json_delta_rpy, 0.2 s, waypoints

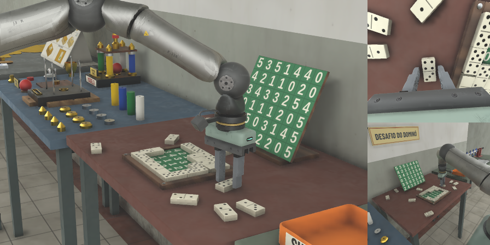R 615 -348 22, -1 0 -100, -23 97 0, 40. Base. Camera -4 -1276 475, 46 84 -28, 88 -48 0

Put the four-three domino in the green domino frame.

{"arm": {"position": {"x": -0.2, "y": 0.2, "z": -0.1}, "rotation": {"roll": 0.2, "pitch": -0.5, "yaw": 0.5}, "grip": 0.00}, "base": {"forward": 0.0, "left": -0.3, "turn_left": 0.0}}
